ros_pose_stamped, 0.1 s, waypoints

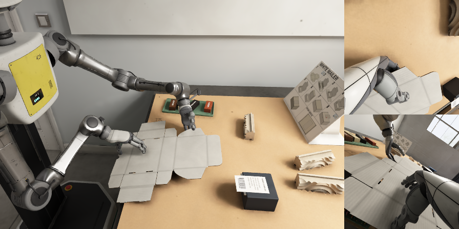R 452 36 12, 27 10 -96, 96 1 27, 104, tips 9 -9 132, 25 112 135, 6 112 135, -11 114 132. L 744 129 61, 24 -95 -17, -10 -20 97, 43, tips 14 -21 134, 24 -80 136, 6 -80 135, -11 -81 131. Base. Camera 737 -812 805, -9 82 -56, 100 9 -2
right_pose: {position: {x: 0.4516, y: 0.0355, z: 0.0119}, orientation: {x: 0.693, y: 0.707, z: 0.131, w: 0.060}}
right_gripper: {position: 0.1037}
right_thumb: {thumb_x: 0.0089, thumb_y: -0.0094, thumb_z: 0.1323}
right_index: {index_x: 0.0250, index_y: 0.1123, index_z: 0.1347}
right_middle: {middle_x: 0.0065, middle_y: 0.1122, middle_z: 0.1355}
right_ring: {ring_x: -0.0113, ring_y: 0.1135, ring_z: 0.1317}
left_pose: {position: {x: 0.7442, y: 0.1288, z: 0.0611}, orientation: {x: 0.765, y: 0.040, z: 0.124, w: 0.630}}
left_gripper: {position: 0.0431}
left_thumb: {thumb_x: 0.0137, thumb_y: -0.0210, thumb_z: 0.1343}
left_index: {index_x: 0.0245, index_y: -0.0802, index_z: 0.1357}
left_middle: {middle_x: 0.0064, middle_y: -0.0805, middle_z: 0.1353}
left_ring: {ring_x: -0.0112, ring_y: -0.0809, ring_z: 0.1314}
base: {forward: 0.0000, left: 0.0000, turn_left: 0.000}

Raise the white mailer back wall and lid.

right_pose: {position: {x: 0.4512, y: 0.0359, z: 0.0113}, orientation: {x: 0.693, y: 0.708, z: 0.125, w: 0.057}}
right_gripper: {position: 0.1022}
right_thumb: {thumb_x: 0.0089, thumb_y: -0.0054, thumb_z: 0.1333}
right_index: {index_x: 0.0252, index_y: 0.1120, index_z: 0.1345}
right_middle: {middle_x: 0.0064, middle_y: 0.1120, middle_z: 0.1355}
right_ring: {ring_x: -0.0113, ring_y: 0.1137, ring_z: 0.1316}
left_pose: {position: {x: 0.7442, y: 0.1070, z: 0.0615}, orientation: {x: 0.765, y: 0.039, z: 0.120, w: 0.631}}
left_gripper: {position: 0.0432}
left_thumb: {thumb_x: 0.0135, thumb_y: -0.0210, thumb_z: 0.1343}
left_index: {index_x: 0.0246, index_y: -0.0806, index_z: 0.1360}
left_middle: {middle_x: 0.0063, middle_y: -0.0801, middle_z: 0.1356}
left_ring: {ring_x: -0.0112, ring_y: -0.0807, ring_z: 0.1313}
base: {forward: 0.0001, left: 0.0008, turn_left: -0.001}
